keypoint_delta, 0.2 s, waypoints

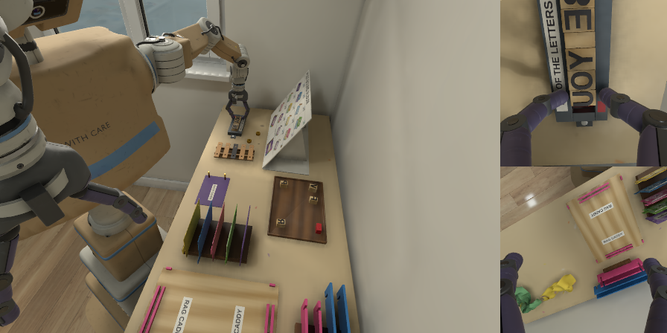R -180 281 147, 0 100 0, 61 0 79, 126, tips 0 -74 146, 0 74 147. L -35 702 1121, 0 100 0, -99 0 15, 33, tips 0 25 146, 0 -24 147. Base. Camera 737, 2 68 73, 100 -4 0

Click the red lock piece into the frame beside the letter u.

R500500500500500500500499500 L500500500496500500506500499t500502500i500497500 B500500500
